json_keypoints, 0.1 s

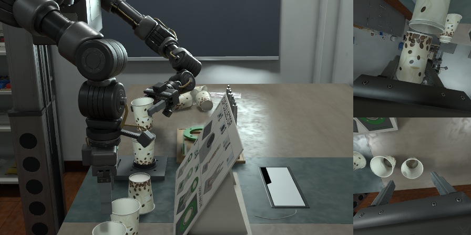R 238 -748 176, -1 0 -100, 6 -100 0, 90. L 295 -247 200, -63 -75 -20, 76 -65 1, 59. Base. Camera 352 -1556 625, 4 94 -33, 100 -4 -1
{"right": {"points": [239.5, -748.0, 296.3, 234.6, -693.4, 176.3, 241.3, -802.7, 176.3]}, "left": {"points": [370.5, -157.0, 223.8, 325.0, -272.6, 200.7, 264.4, -221.4, 199.8]}, "base": [0.0, 0.0, 0.000]}

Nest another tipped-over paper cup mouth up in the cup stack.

{"right": {"points": [239.5, -747.9, 296.4, 234.6, -693.3, 176.4, 241.2, -802.6, 176.4]}, "left": {"points": [364.5, -170.1, 217.6, 327.2, -289.7, 201.8, 263.4, -243.8, 200.8]}}
